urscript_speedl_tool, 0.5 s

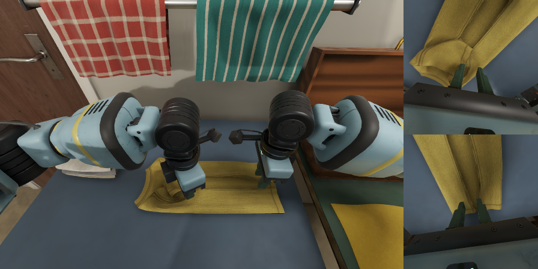R 156 402 232, 0 100 -1, 5 1 100, 27. L -37 400 204, 0 100 -2, 44 -2 -90, 28. Base. Head 3 46. Camera 1242, 0 72 70, 100 0 0

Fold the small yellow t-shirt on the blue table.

speedl(in_tool([-0.001, -0.001, -0.016, 0.00, 0.00, 0.00]), a=5) # right
rq_move(189) # right
speedl(in_tool([-0.001, 0.002, -0.014, 0.02, 0.01, 0.00]), a=5) # left
rq_move(190) # left
set_base([0.000, 0.000, 0.000])
set_head([0.00, 0.00])
